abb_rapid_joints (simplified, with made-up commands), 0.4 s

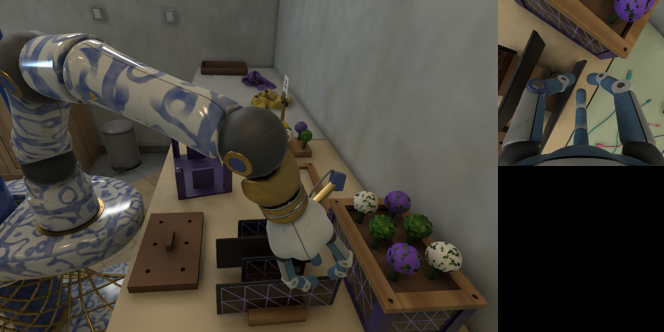R joints 50 37 23 68 2 54 54, 617 -325 919, 46 0 -89, 2 -100 1, 22, tips 0 -19 147, 16 10 147, -16 10 147. Torso joints 368. Base. Camera 469 -571 1269, 10 84 -54, 99 -9 4
MoveAbsJ [49.7,37.2,23.0,67.7,1.6,54.2,54.5], v10, fine, tool0;
g_MoveTo 21.7;
Set_thumb [0.0,-19.2,146.8];
Set_index [16.1,9.6,147.1];
Set_middle [-16.0,9.5,147.1];
Set_torso [368.5];
Set_base [0.0,0.0,0.0];

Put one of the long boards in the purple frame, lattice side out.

MoveAbsJ [50.0,38.0,22.8,71.2,1.8,50.1,53.5], v80, fine, tool0;
g_MoveTo 5.7;
Set_thumb [0.0,-11.2,146.8];
Set_index [8.2,4.9,146.7];
Set_middle [-8.2,4.9,146.7];
Set_base [0.2,0.0,0.0];
